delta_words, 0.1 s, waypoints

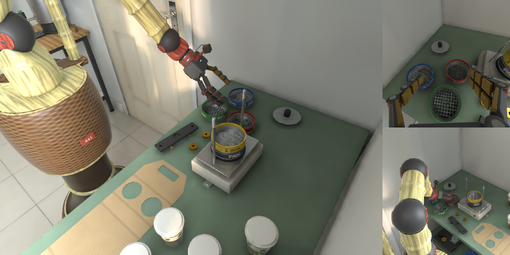R 88 556 767, 70 69 -19, -25 -2 -97, 118. Base. Camera 675, -5 69 72, 100 7 0

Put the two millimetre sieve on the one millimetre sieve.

R right 22 down 23 away 69 tipaway 1 ccw 5 B500499500
